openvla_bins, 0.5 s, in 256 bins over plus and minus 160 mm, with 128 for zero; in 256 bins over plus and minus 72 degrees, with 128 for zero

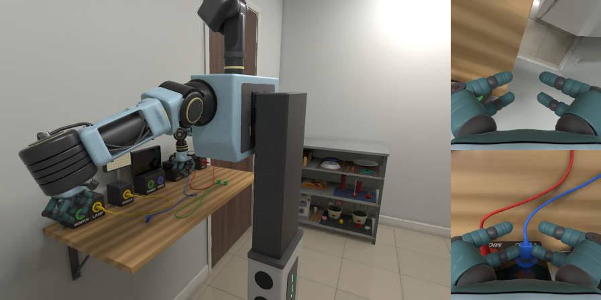R -209 135 1377, 6 98 19, -47 20 -86, 32, tips 19 -24 109, 19 24 109, -19 15 104, -19 -14 104. L -437 202 767, 0 98 22, -16 22 -96, 34, tips 19 25 109, 19 -25 110, -19 -25 110, -19 25 110. Base. Camera 472, 0 -97 -22

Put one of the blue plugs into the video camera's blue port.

129 125 126 128 128 128 76 128 128 128 128 128 128 128 134 134 128 122 134 128 128 128 128 128 128 78 128 128 128 128 128 128 128 128 128 128 128 128 128 128 128
